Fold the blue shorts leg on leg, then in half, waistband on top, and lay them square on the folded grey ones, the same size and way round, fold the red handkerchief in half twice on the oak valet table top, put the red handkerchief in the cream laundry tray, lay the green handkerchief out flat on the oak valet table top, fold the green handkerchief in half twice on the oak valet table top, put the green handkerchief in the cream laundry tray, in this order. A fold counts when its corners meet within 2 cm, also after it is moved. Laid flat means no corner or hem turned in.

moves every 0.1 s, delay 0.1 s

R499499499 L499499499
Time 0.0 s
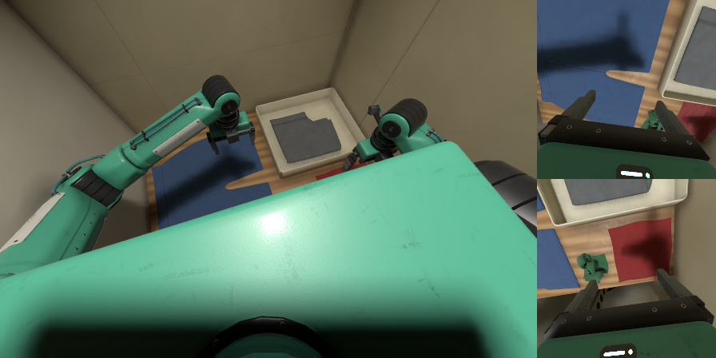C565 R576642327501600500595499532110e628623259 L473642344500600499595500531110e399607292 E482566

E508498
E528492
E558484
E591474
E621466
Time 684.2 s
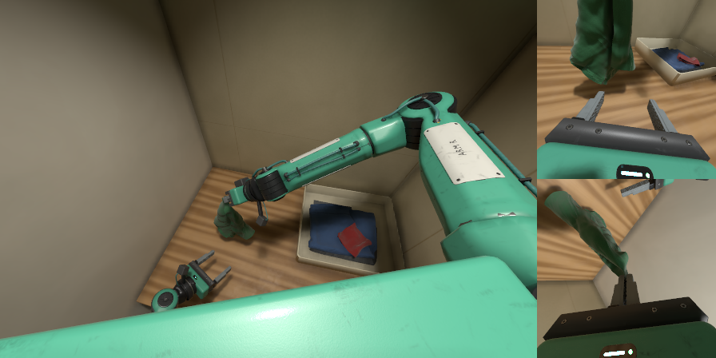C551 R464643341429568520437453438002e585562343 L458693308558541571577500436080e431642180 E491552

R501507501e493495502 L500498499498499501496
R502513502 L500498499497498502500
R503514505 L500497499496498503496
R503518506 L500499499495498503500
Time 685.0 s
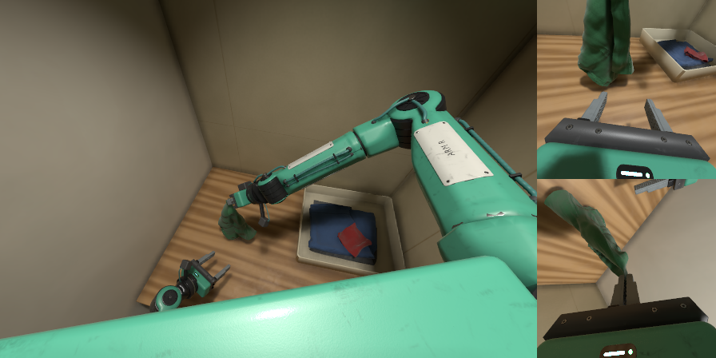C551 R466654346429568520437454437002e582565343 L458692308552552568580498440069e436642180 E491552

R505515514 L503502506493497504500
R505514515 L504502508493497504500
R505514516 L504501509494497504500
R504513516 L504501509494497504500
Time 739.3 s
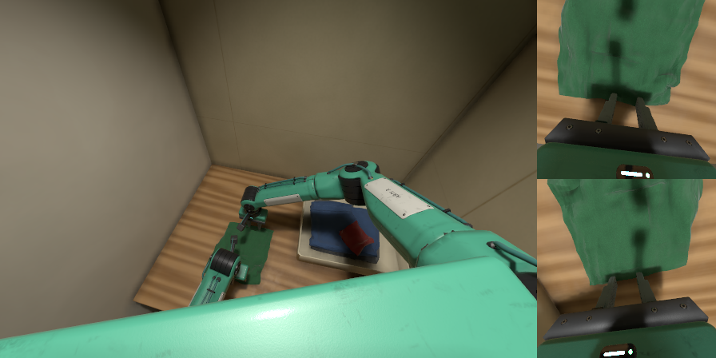C551 R489709346499600494403500525036e568605331 L474710298502600509597500475035e440652207 E491552

R522508493 L523507497
R516506495 L516506497
R508503497 L508503498
R502500499
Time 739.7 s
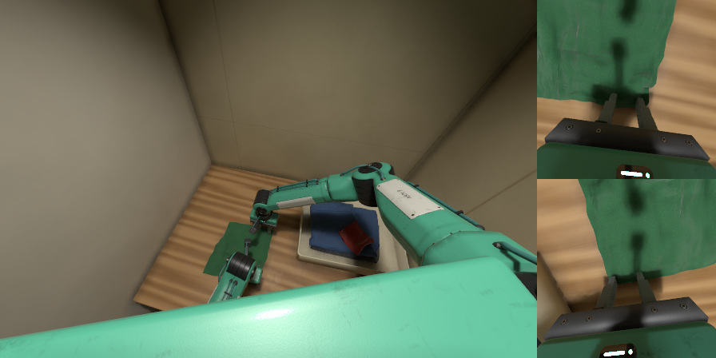C551 R497712344499600493403501525036e573605330 L483713297502600509597500475035e444652207 E491552

hold
hold
L500500499
R500499499500500501500
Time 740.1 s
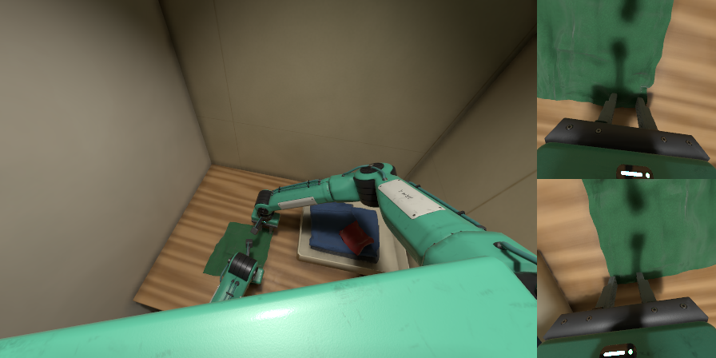C551 R497713344499600493403501525036e573605330 L483713297502600509597500475035e444652207 E491552

R499499499
hold
hold
hold
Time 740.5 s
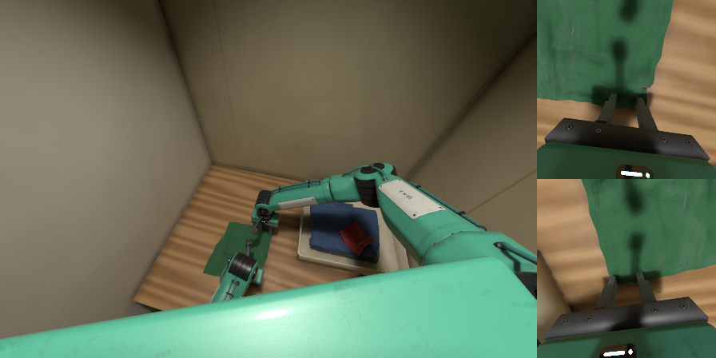C551 R497713344498600493403500525036e573606330 L484713297502600509597500475035e444652207 E491552

R500502499501500499500 L501501500499500501500
R501504499502500499500 L502503500498500503500
R501506499504500499500 L503505500498500504500
R502507500505500499500 L504506499497500505500
R502507499504500499500 L503505499497500505500
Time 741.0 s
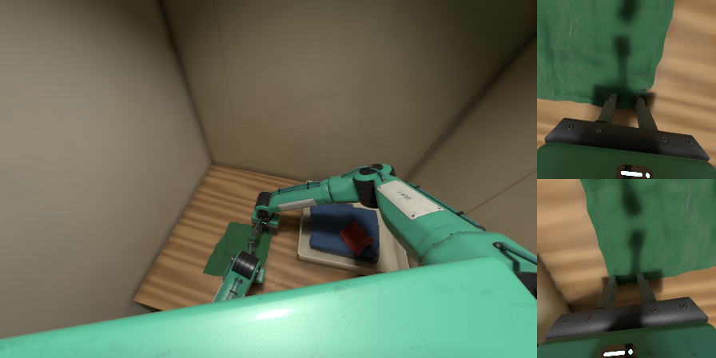C551 R497715344499600496403500525036e573607330 L484715297498600507597504475035e446652210 E491552

R501505499503500500500 L502503499498500503500
R500502499
L500500499
hold
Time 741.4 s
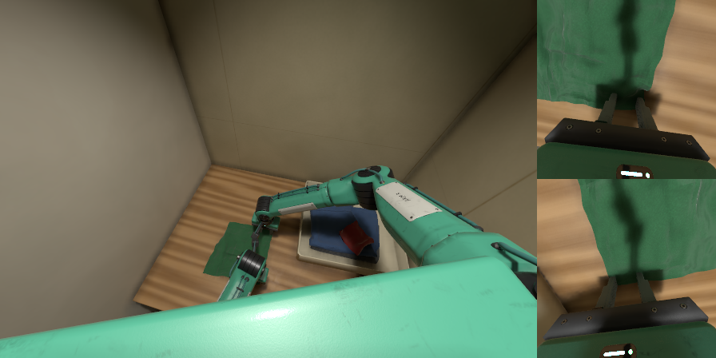C551 R498717344499600500403499525036e572607329 L485716297494600504596507474035e447652212 E491552

hold
hold
hold
L499500499
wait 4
R500500499 L500500500
R500501499 L499501500
R500501499 L499502500
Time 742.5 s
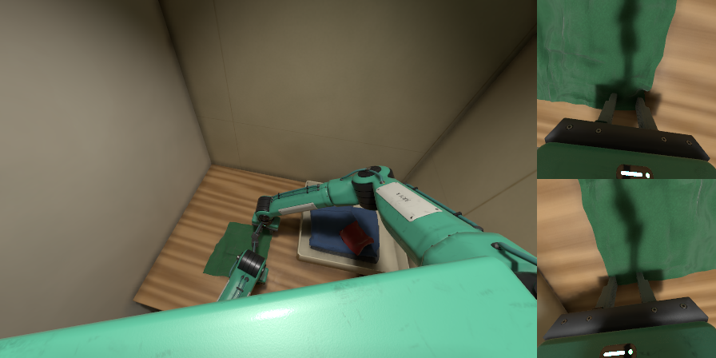C551 R498717344499600500403499525036e572608329 L485717297494600504596507474035e447652212 E491552

R500501499 L500502499
L500502499
R500501499
hold
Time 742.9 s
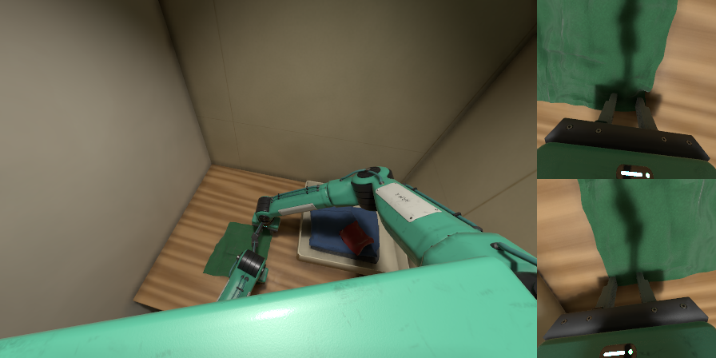C551 R498718345499600500403499525036e572608329 L485717298495600504596506474035e447653212 E491552

L500502499500500501500
hold
R500501499
L500501499
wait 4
R500500499 L499502499
hold
hold
L499501498
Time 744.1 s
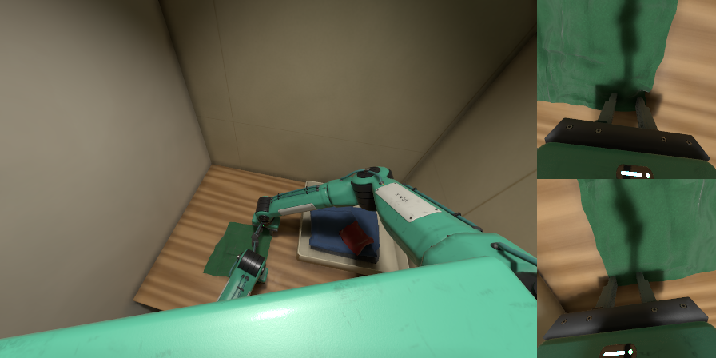C551 R498718344499600500403499525036e572608329 L485717298494600504596507474035e447653213 E491552

R500501500 L499501497
L499502495
L498502494
L498502493
R500500499 L498502494
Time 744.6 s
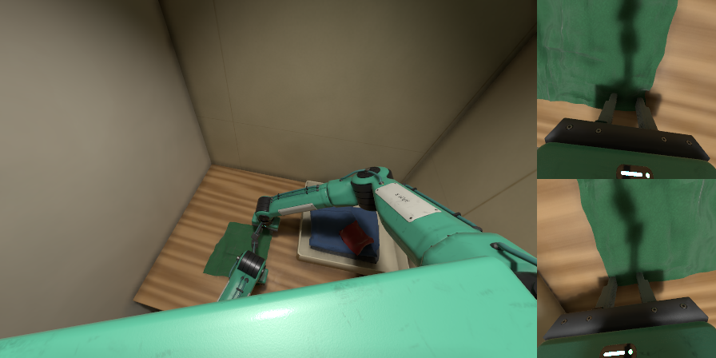C551 R498718345499600500403499525036e572608329 L485717296494600504596507475035e447652211 E491552

L498502494
R500501499 L498502494
L498502494
L498502494
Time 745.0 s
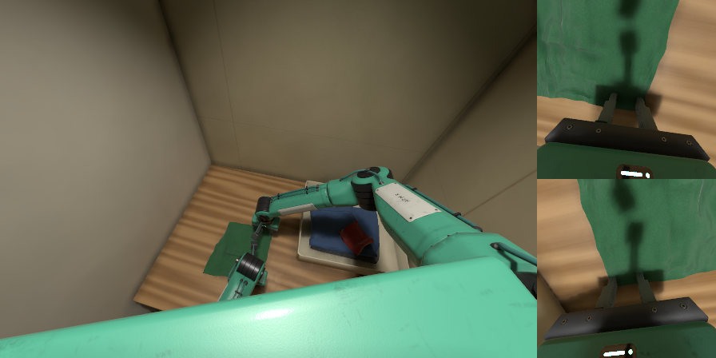C551 R498718344499600500403499525036e572608329 L484717295494600504596507475035e446652209 E491552

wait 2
R500500499
hold
R500501499
hold
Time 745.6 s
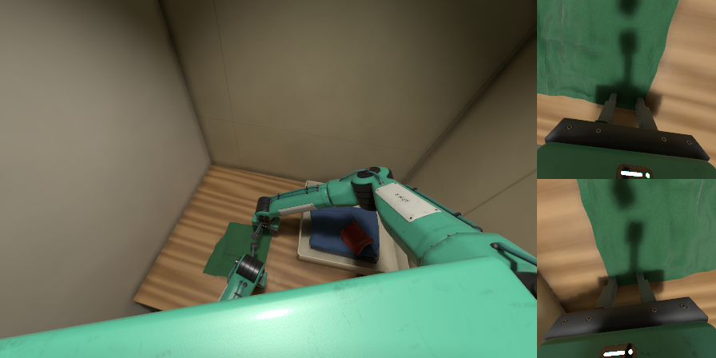C551 R498718345499600500403499525036e572608329 L484717294494600504596507475035e446652209 E491552

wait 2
L499501497
L498502496
R500500499 L498502496
L498502496
hold
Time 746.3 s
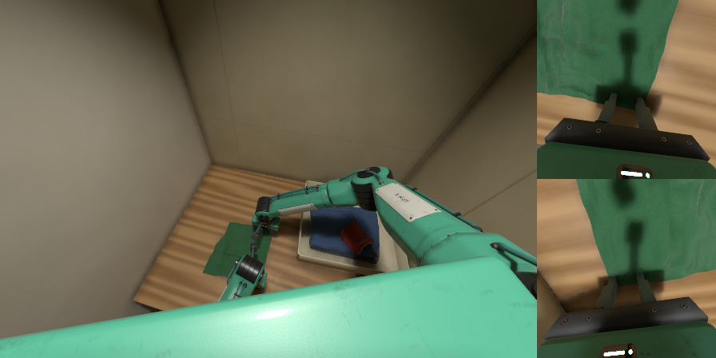C551 R498718344499600500403499525036e572608329 L484717293494600504596507475035e446652208 E491552

R500501499 L499502496
hold
hold
hold
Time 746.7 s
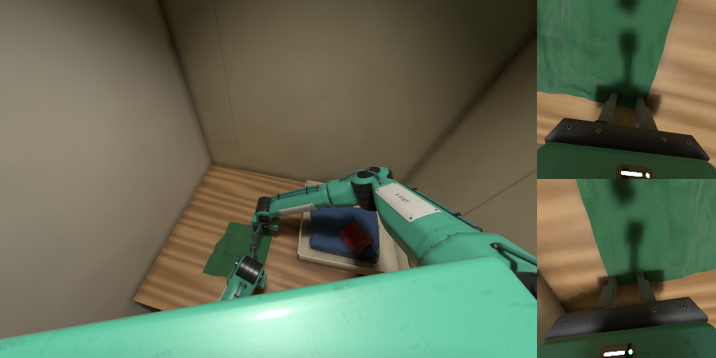C551 R498718344499600500403499525036e572608329 L484717293494600504597507475035e446652208 E491552

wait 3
R500494499 L499495497500500500500
R498489500500500500496 L498488497501500500500
R489488502 L497485497504500498500
R479492503500500499496 L496486495507501497500
R471494504 L494489493508501496500
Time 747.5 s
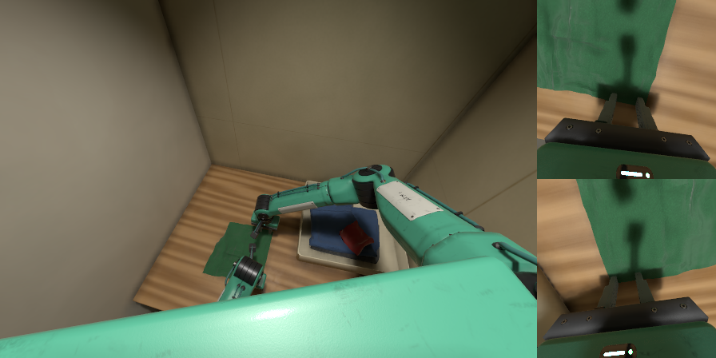C551 R496714345499600500403499525032e572607329 L483713292495600506597506475035e444651205 E491552

R468496505501501500496 L493491492508501496500
R468498505 L493490493508500496500
R470501505501500500496 L494488494509500495500
R474504504 L495487495510500495500
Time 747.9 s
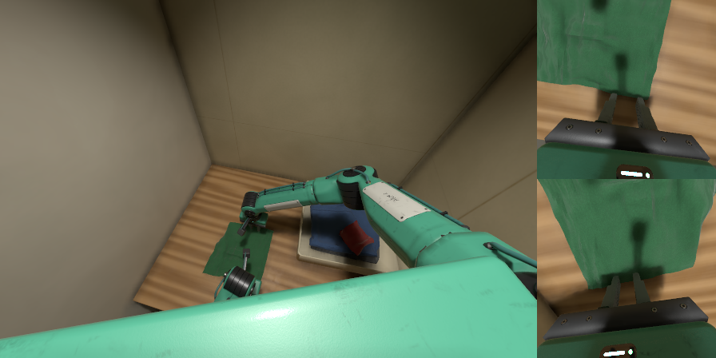C551 R482713348500600500403500526020e557609329 L481708289502598520597503475035e437649194 E491552

R480507503500500500500 L496489496509500496500
R485507503 L498491498507500497500
R489506502 L499493499506500497500
L499496499
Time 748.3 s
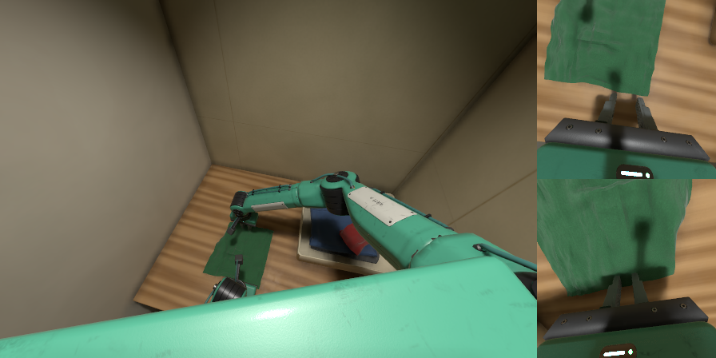C551 R475716349500600500403500526020e550611327 L479704288507595530597501475035e434647189 E491552

R499501499
hold
hold
hold
hold
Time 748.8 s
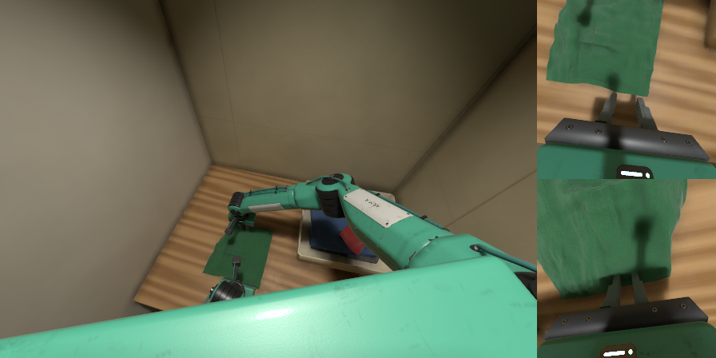C551 R473717349500600500403500526020e548611326 L479703288509594533597500475035e432646188 E491552

hold
R501500499
R501501499
R501502499
R500501499
R500501499
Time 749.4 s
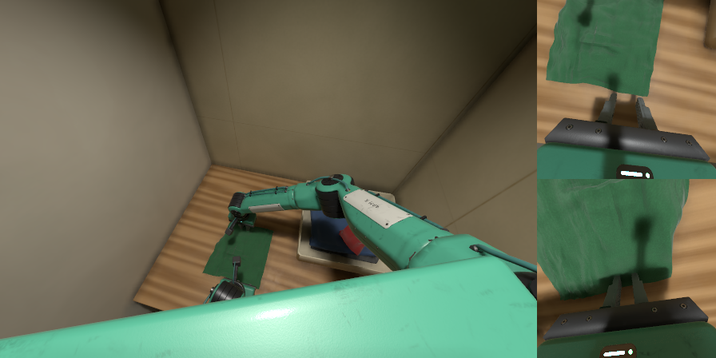C551 R473718349500600500403500526020e548612326 L479703288509594533597500475035e432646188 E491552

R500502499
hold
R500501499
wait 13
R498496499
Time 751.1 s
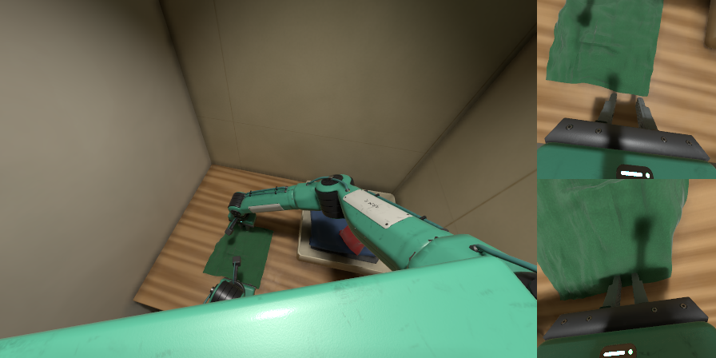C551 R473718349500600500403500526020e548612326 L479703288509594533597500475035e432646188 E491552

R496491500500499500530
R492491501
R490495501500500501540
R489499501500500501528
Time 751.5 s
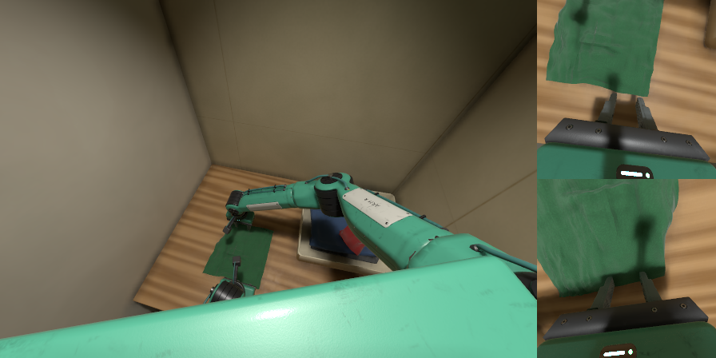C551 R470715350500600500403500525066e546611326 L479703288509594533597500475035e432646188 E491552

R489500501
R491501501
R494502501
R497502501
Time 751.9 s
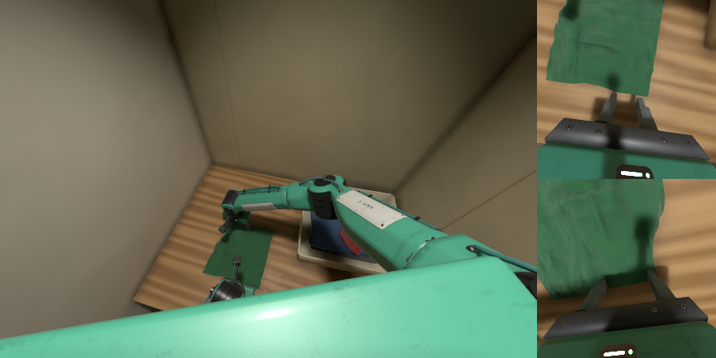C551 R467716350499600500403500525075e543611325 L479703288509594533597500475035e432646188 E491552

R500502500
hold
R501500499
hold
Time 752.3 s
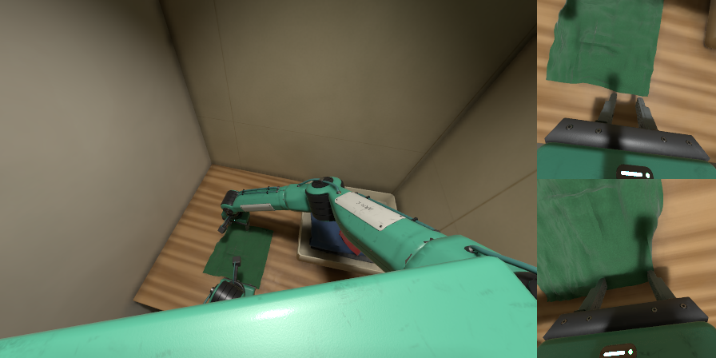C551 R466717351499600500403499525075e541612324 L479703288509594533597500475035e432646188 E491552

hold
R501500499
R501501499
R501502499
R500502499
R500502499
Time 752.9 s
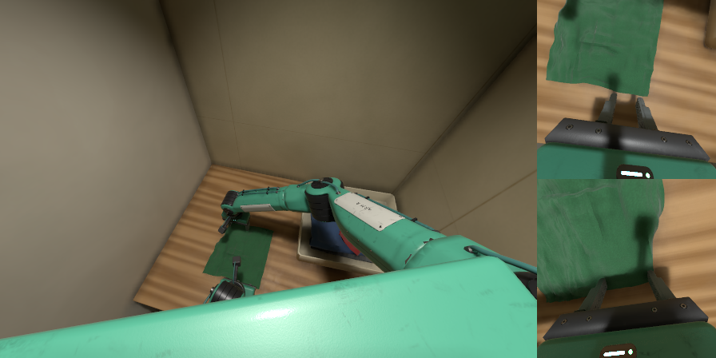C551 R466718351499600500403499525075e540613323 L479703288509594533597500475035e432646188 E491552

hold
R501502499
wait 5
R501501499
hold
hold
R501502499
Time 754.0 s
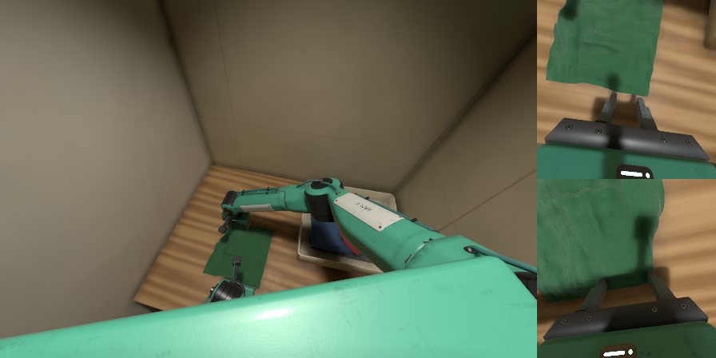C551 R466718351499600500403499525075e540613323 L479703288509594533597500475035e432646188 E491552

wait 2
R500502499500500500504
R499502500
R499502500500500500508
R499502499
R498501499501500500504
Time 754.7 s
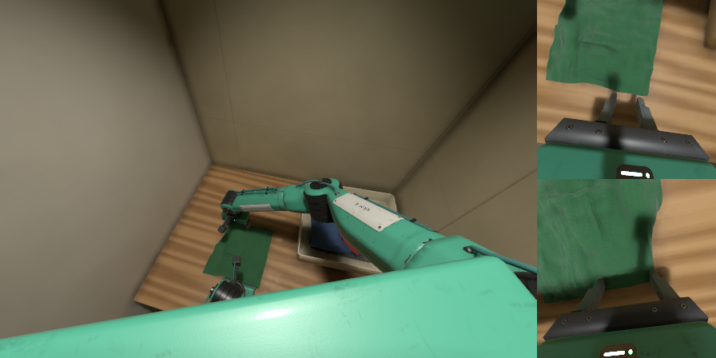C551 R466718351499600500403499525083e540613323 L479703288509594533597500475035e432646188 E491552

hold
R498502499500500500504
R498502499
R498501499500500500504
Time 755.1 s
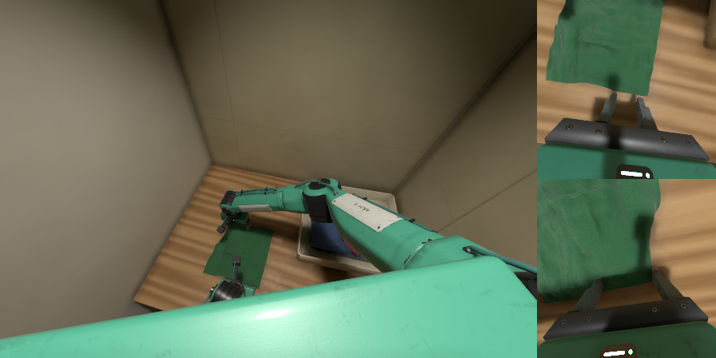C551 R465718351500600500403500525091e538613323 L479703288509594533597500475035e432646188 E491552

R498501500
hold
R499502499
hold
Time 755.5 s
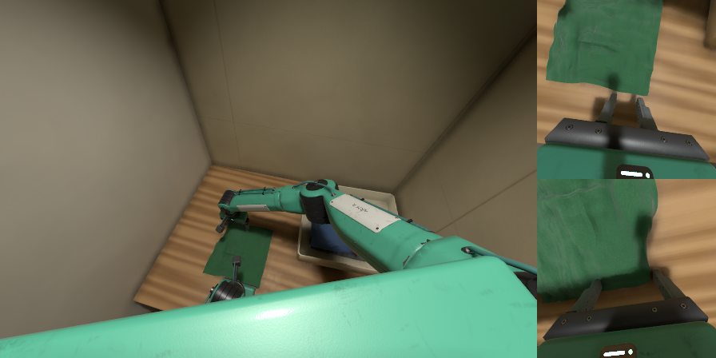C551 R464718352500600500403500525095e537613322 L479703288509594533597500475035e432646188 E491552

hold
hold
hold
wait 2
L495501503497500501500
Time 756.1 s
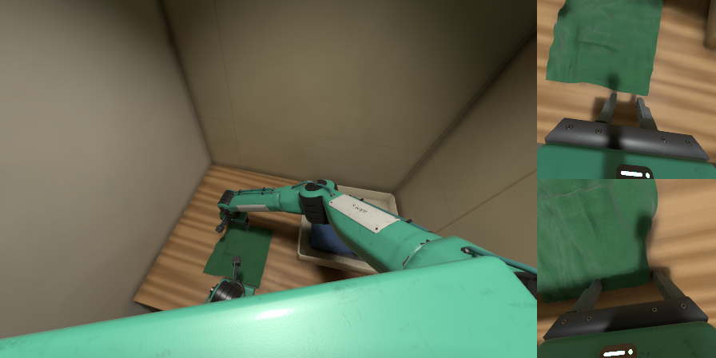C551 R464718352501600500403501525095e536613322 L479703288509594533597500475035e432646188 E491552

L488504507494500502500
L482507511492500502500
L480510513490500503500
L478514515488500503500
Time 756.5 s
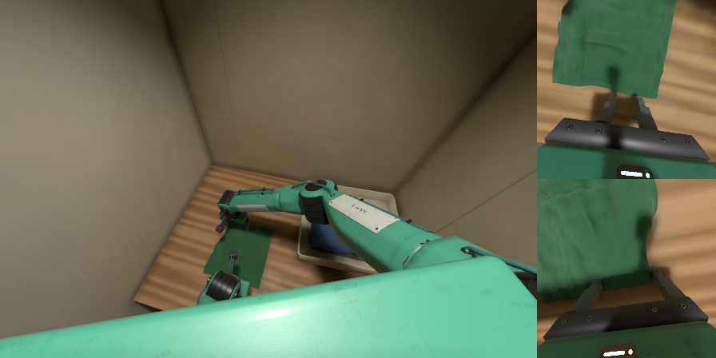C551 R464718352501600500403501525095e536613322 L473706292506597524597500475035e431648193 E491552

L479516515488500503500
L481516514489500503500
L486515511491500503500
L490513508493500502500
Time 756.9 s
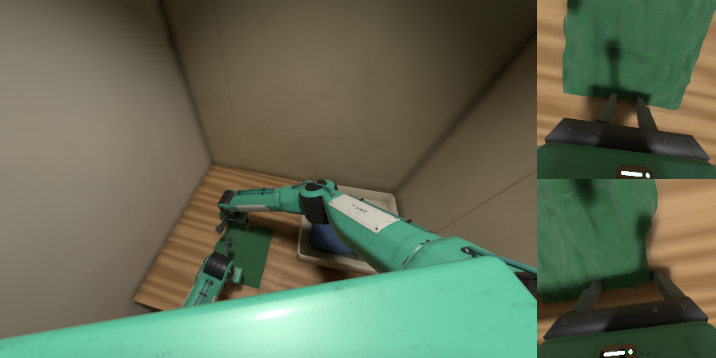C551 R464718352501600500403501525095e536613322 L465712298502600508597500474035e430651206 E491552

L493510505495500501500
L496505503
hold
hold
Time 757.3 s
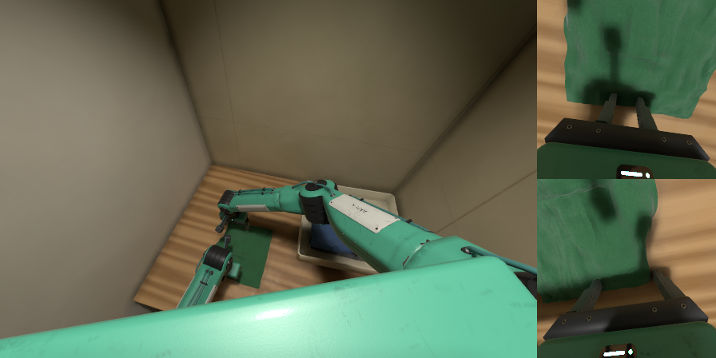C551 R464718351501600500403501525095e536613322 L462716300501600502597500474035e430652212 E491552

hold
hold
hold
L501500500
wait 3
L501500499
L501501499
hold
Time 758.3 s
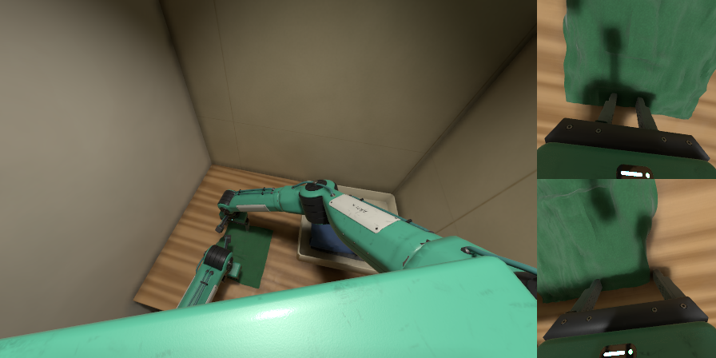C551 R464718352501600500403501525095e536613322 L463717300501600502597500474035e430652212 E491552

L500501500
L500502500
hold
L501501499
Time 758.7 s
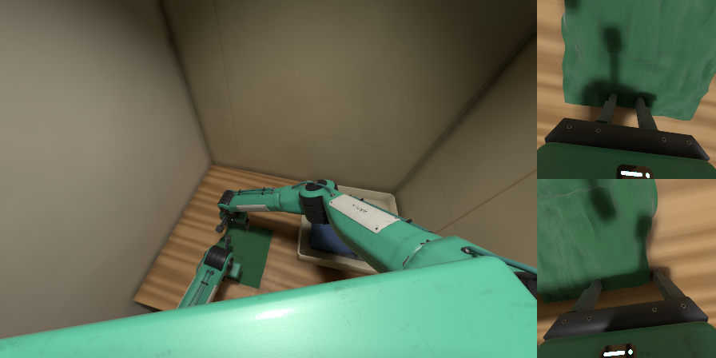C551 R464718352501600500403501525095e536613322 L463717300501600502597500474035e430652212 E491552

L501502499
hold
L500502497
L500501496
L499501495
L499502495
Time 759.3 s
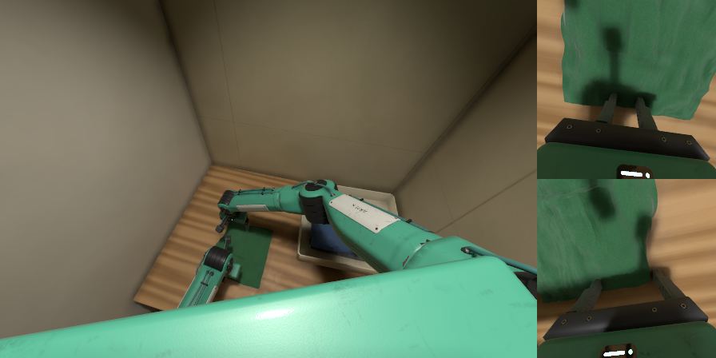C551 R464718352501600500403501525095e536613322 L462717300501600502597500474035e430652212 E491552

L499502494
L499501494
L499502494
hold
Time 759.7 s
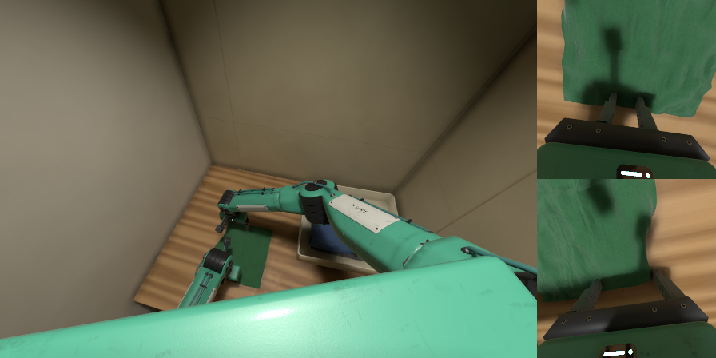C551 R464718352501600500403501525095e536613322 L462717298501600502597500474035e430652210 E491552

L499502497
hold
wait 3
R502494498
R505487497501500502496
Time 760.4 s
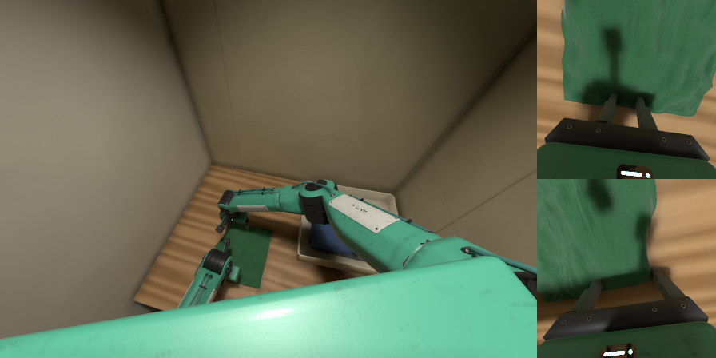C551 R464718351501600500403501525095e536613322 L462717298501600503597500475035e430652210 E491552

R515486495
R526490493500501501496
R534494491
R536496490500500501496
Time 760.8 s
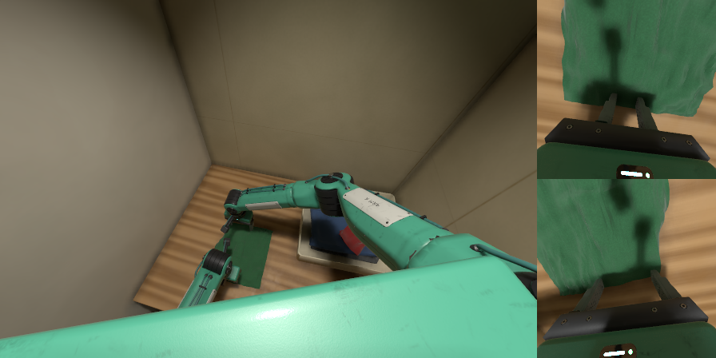C551 R471713350499600501403499526087e547611326 L462717298501600502597500474035e430652210 E491552

R536498490
R535500491500500501496e533496504
R531506493499500500500e526498501
R526510495499500500496e518503498
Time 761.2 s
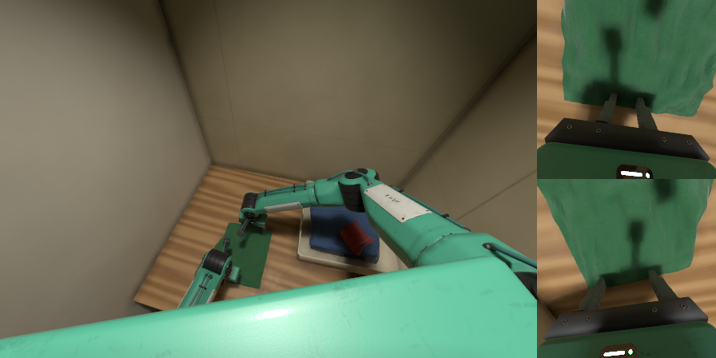C551 R486713346498600501403497526079e563609329 L462717298501600502597500474035e429652210 E491552

R519511496e512504497
R513508497500500500496
R507505498
hold
